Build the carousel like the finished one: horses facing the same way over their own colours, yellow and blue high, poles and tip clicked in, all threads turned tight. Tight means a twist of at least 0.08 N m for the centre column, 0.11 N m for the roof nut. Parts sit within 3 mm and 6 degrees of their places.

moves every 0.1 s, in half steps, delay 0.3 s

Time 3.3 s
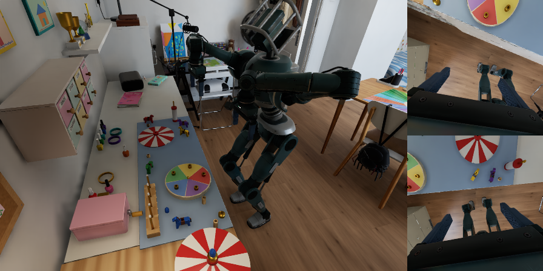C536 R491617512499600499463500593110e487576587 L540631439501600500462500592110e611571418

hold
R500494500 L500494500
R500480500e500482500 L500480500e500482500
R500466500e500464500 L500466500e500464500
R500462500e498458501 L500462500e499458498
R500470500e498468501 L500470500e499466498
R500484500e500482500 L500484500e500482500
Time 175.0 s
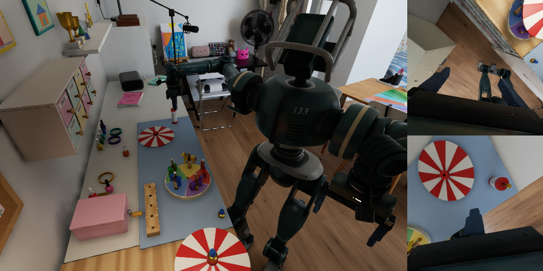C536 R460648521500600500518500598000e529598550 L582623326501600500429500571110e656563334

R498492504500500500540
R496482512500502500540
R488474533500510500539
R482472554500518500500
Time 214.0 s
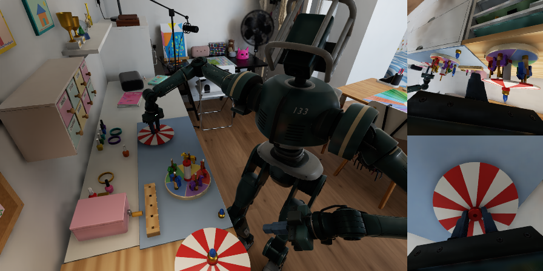C536 R433673503499600501444500417029e496595537 L545654345424557530464500407000e661628331

R548440418
R548446414497496499500
R548450414
R549452413499496498500
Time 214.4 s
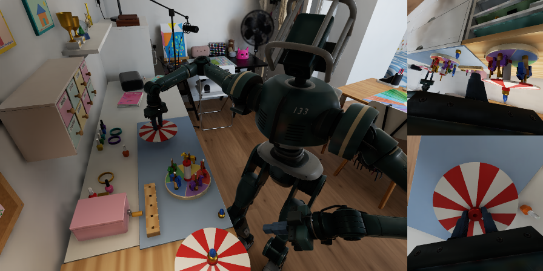C536 R441658489499600500445500416029e498594538 L545655345424557530464500407000e661628331

R551456412
R550458410500496500500
R550460410
R552462409500496500500
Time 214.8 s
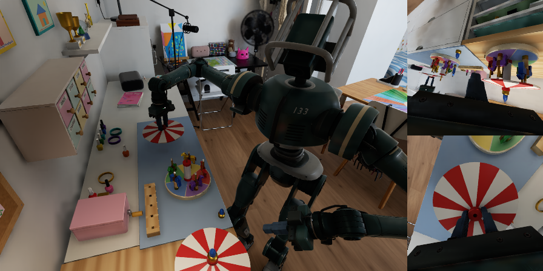C536 R452647471499600500447499415029e493596534 L545654345424557530464500407000e661628331

R552464409499496498500
R553468408497496499500e440514415
R553472408e445504407
R553478408500498500500e450504397
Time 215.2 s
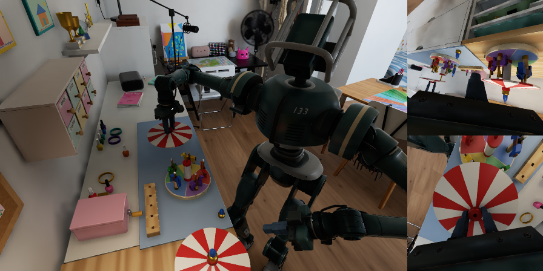C536 R463638451499600500449499414029e480601522 L545654345424557530464500407000e661628331

R551486412500498500500e459492401
R543500426499498498500e475478426 Le500498500
R531516448e486486452
R515524472e495500477
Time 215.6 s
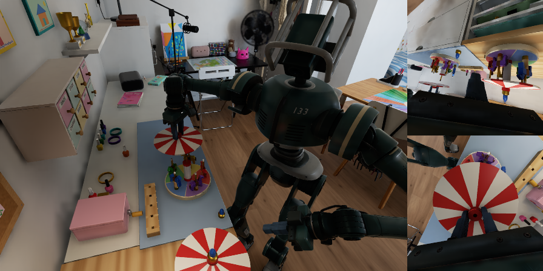C536 R474632434499600499451499413029e468604502 L545655345424557530464500407000e661628331

R504526491
R500516500
R501506502
hold
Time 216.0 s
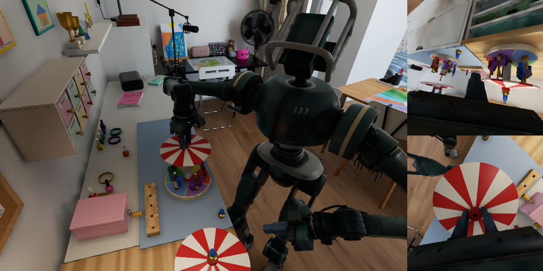C536 R482634419500600499452499412029e465601490 L545655345424557530464500407000e661628331

hold
hold
R500506500
R500514500501500502500
R501518502
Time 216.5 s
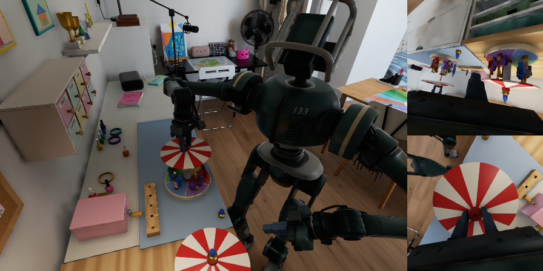C536 R482636419500600499452499412029e465602490 L545655345424557530464500407000e661628331

R501516502
R500510500
hold
hold
